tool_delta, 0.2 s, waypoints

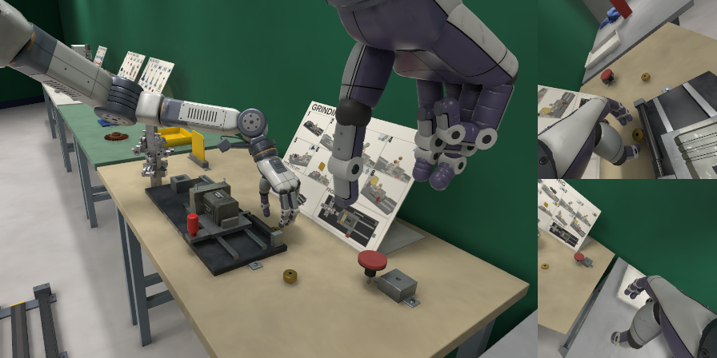R 96 100 252, 0 100 0, 87 0 49, 71, tips 15 4 124, 23 90 126, 6 90 125, -10 41 66, -22 39 59. L 30 413 768, 0 100 0, -69 0 72, 42, tips 15 -18 124, 24 -75 125, 6 -75 126, -10 -40 66, -22 -39 60. Base. Camera 466, 1 38 92, 100 -4 0

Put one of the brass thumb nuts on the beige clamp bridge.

R500500500500500500501t500500500i500500500m500500500r500500500l500500500 L500500502500500500500t500500500i500499500m500500500r500500499l500500500 B500500500
